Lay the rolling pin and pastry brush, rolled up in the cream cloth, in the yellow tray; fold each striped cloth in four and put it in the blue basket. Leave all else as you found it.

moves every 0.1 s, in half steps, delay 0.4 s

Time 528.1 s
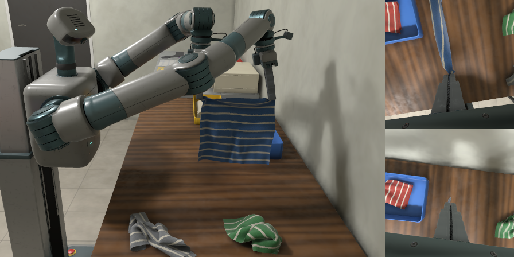C522 R572596557523597500499500400002e501561501 L508597558500600499499499400002e486545638

hold
R496508493 L496506495
R497518488 L495516489
R498532480 L494528481
R500540473 L497536474502498499500
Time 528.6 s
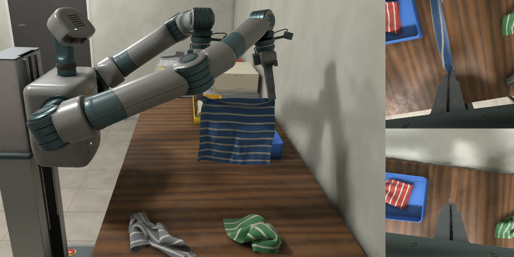C522 R572596557523597500499500400002e501561501 L508597558500600499499499400002e486545638

R500542465501500502500 L496540466
R500540458 L496540459
R499536454 L495536456
R499534452 L497532453
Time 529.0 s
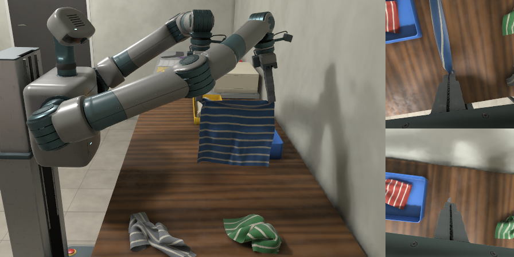C522 R572600555523597499499500400002e502564496 L507600556500600499499499400002e488546637

R497532453 L499532452
R497532453 L497532453
R497534453 L497534453e515512460
R499534452 L497536453
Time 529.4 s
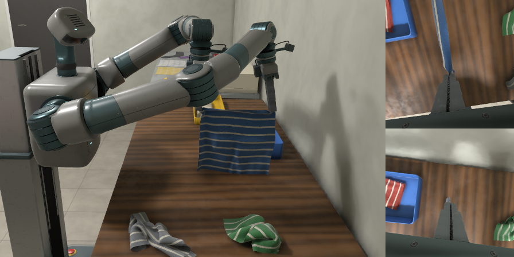C522 R572607549522597500499500400002e504568487 L507607549500600500500500400002e490548631

R497534455 L497536455
R497536455 L497536455
R497536455 L498534457
R497536455 L499536454
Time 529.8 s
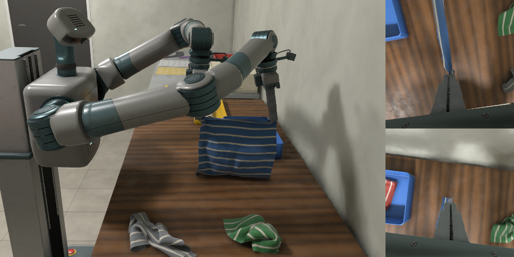C522 R572612541522597500499500400002e504572478 L507613542500600500500500400002e493550624

R497534455 L499536454
R497534455 L497536455
R499534454 L497534455
R499534454 L497532455
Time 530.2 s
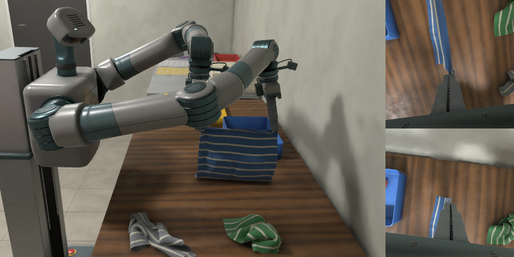C522 R572618534522597500499500400002e504576470 L507619534500600500500500400002e495552617

R497534455 L497532455
R497532455 L497532455
R497532455 L497534455
R497532455 L497532455
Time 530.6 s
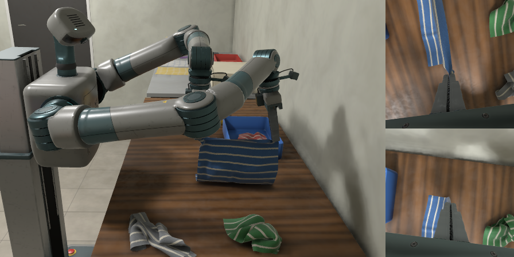C522 R572624526522597500499500400002e503580462 L507625527500600500500500400002e497555610

R497528461 L497530461
R497522470 L499522469
R499512482
L498504494
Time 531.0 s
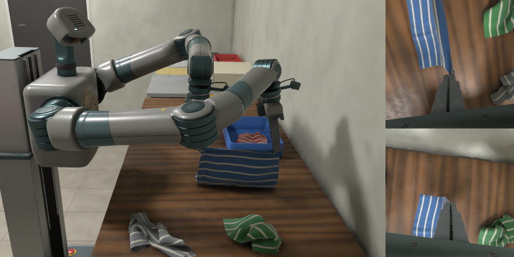C522 R572630518522597500499500400002e502584455 L507631519500600501500501400002e498558602

hold
hold
hold
hold
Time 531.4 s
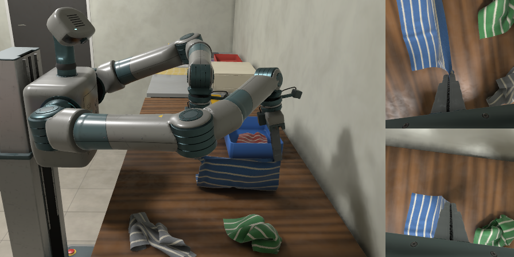C522 R572634513522598500499500400002e501586452 L507634514500600500500500400002e499560598

R497496503
R497496505 L497498503
hold
hold
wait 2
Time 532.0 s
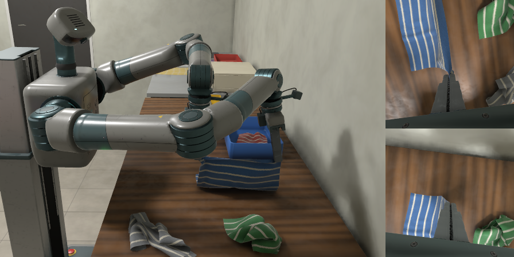C522 R572634513522598500499500400002e501586452 L507635514500600500500500400002e499560598

R499502511498500499500 L499502511498500499500
R499508519496500499500 L497508520494500500500
R501516533491500498500 L499514534492500500500
R502520541489500499500 L500520542488500501500
R500524544487500498500 L499522546487500500500
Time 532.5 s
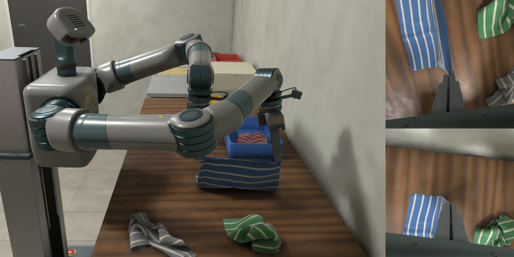C522 R572634513522598500499500400002e501586452 L507635514500600500500500400002e499560598

R500528544487500498500 L499526546487500500500
R500530542487500498500 L498530542487500500500
R499534538487500500500 L499534540488500501500
R500536535487500500500 L499536538488500501500
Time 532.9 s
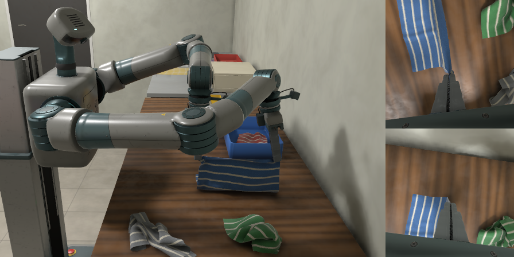C522 R573638519522597495499495400002e503586459 L507638520500600494500494400002e500563608

R500536535487500500500 L499538538488500501500
R500536535487500500500 L499538538487500500500
R500536535487500500500 L499538538487500500500
R499538534487500500500 L499538538487500500500
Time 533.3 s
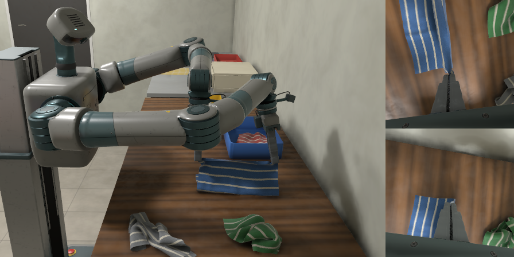C522 R573643526523597488499488401002e506588467 L508643526500599487499487401002e501568619

R499540534487500500500 L498538536487500500500
R499540534489498499500 L497538534489500499500
R499538534489500497500 L498538536490500501500
R499536534489500497500 L498538536490500501500e490536557
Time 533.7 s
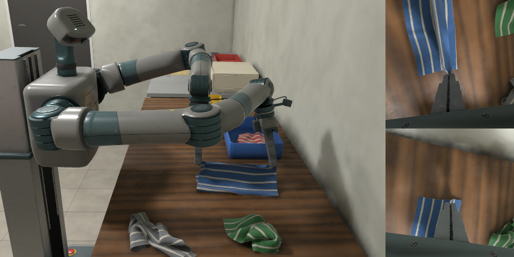C522 R573650531522596481499480402002e507590476 L508650533500598480499480402002e501574630

R500536535489500499500 L498538536490500501500
R500538535489500499500 L498538536489500499500
R499538534489500499500 L497540534489500499500
R499538534491498498500 L500540535492500500500
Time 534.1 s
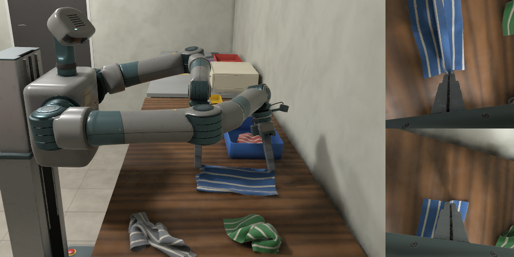C522 R574656537523594475499474403002e508593485 L508656538500597474500474403002e500580640

R499536534493498498500 L499538534492500500500
R500530527496500499500 L498532530
R498524521496500499500 L497526524
R498512513 L496516514498500501500
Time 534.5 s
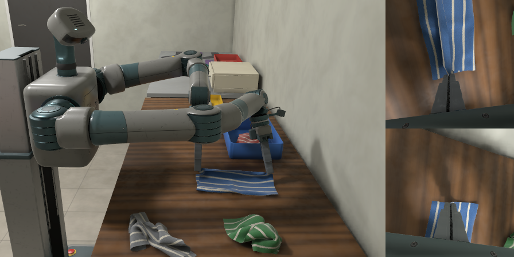C522 R574663543523592469499468405002e508596495 L508663544500595468499468405002e498586649

L498508507
hold
hold
hold
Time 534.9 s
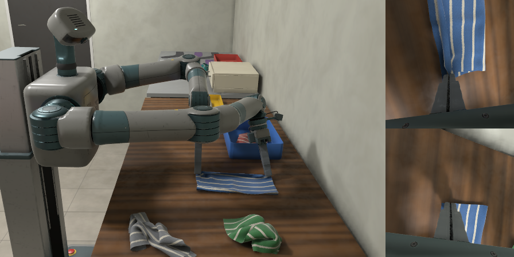C522 R574668547523591466499466406002e508599501 L508668549500594466499466406002e496591654

hold
hold
R499498496 L499498496
L498498494
hold
L497498497
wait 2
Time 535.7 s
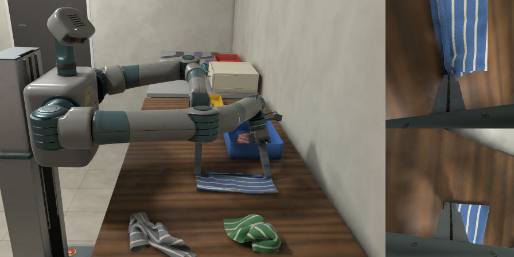C522 R574668547523591466499466406002e508599501 L508669549500594466500466406002e496591655

R498490492502500499500 L498490492502500499500
R498482486504500499500 L497480484504500499500
R498470478506500500500 L497468474506500500500
R498462473509500502500 L497458468508500500500
R498456471511500501500 L498452463510500499500
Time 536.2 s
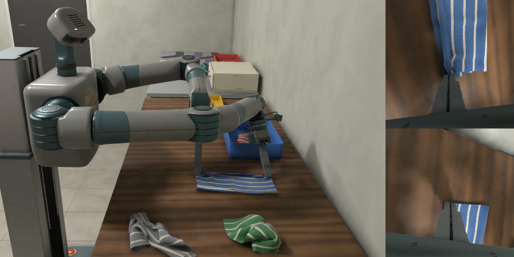C522 R574668547523591467499466406002e508599501 L508668549500594466500466406002e496591654

R497456470511500501500 L497452461510500499500
R497456468511500501500 L496452459511500501500
R499456467511500501500 L496454459511500501500
R498456465510500499500 L498454457510500499500e512456434
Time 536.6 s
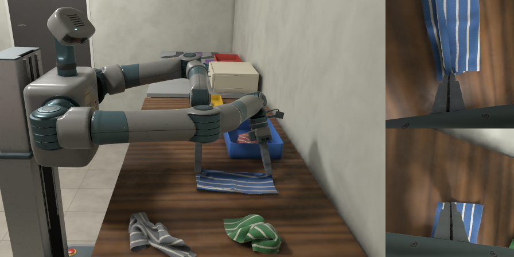C522 R574663543523593471499470405002e508596494 L508663544500595470499470405002e498586648

R498460463508500500500 L497456455510502499500
R497462461508500500500 L497458453508500500500
R496462459508500500500 L497460453508500500500
R498462459508500500500 L499462452508500500500
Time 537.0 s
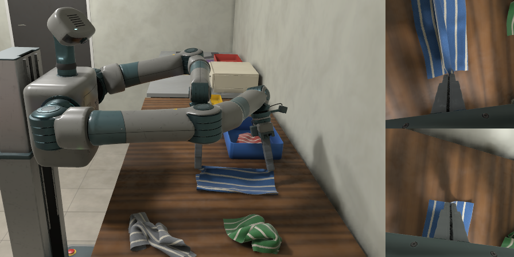C522 R574656538522595476500476403002e508593485 L508655538500597475499475403002e500579638

R498462459508500500500 L499462452508500500500
R498466463508500500500 L497466453508500500500
R497474470506500500500 L497472461506500500500
R499494488502500499500 L497496484500500500500
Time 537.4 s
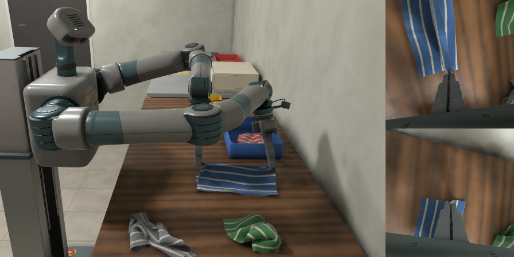C522 R574650532523595481499481402002e507590476 L508649530500598480499480402002e501572627

R499516511496500499500 L497518511494500500500
R498532530490500501500 L499538532490500501500
R499540538487500500500 L497544540488500501500
R497540540487500500500 L497546540490500501500
